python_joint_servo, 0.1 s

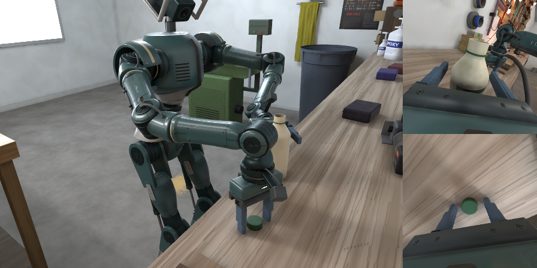R joints 70 36 -53 45 -118 95 -154, 600 -402 14, 1 1 -100, -40 -92 -2, 62. L joints 85 5 -112 85 149 40 126, 563 -185 121, 69 -73 -2, -73 -69 0, 96. Torso joints 460. Camera 808 -880 460, -54 74 -41, 81 58 -2
right.servo_j([1.230, 0.633, -0.921, 0.794, -2.063, 1.666, -2.685])
right.gripper.move(0.062)
left.servo_j([1.489, 0.083, -1.957, 1.475, 2.604, 0.698, 2.194])
left.gripper.move(0.096)
torso.move(0.460)

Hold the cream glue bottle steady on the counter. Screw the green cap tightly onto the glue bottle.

right.gripper.move(0.022)
left.servo_j([1.488, 0.084, -1.956, 1.473, 2.602, 0.695, 2.195])
left.gripper.move(0.056)
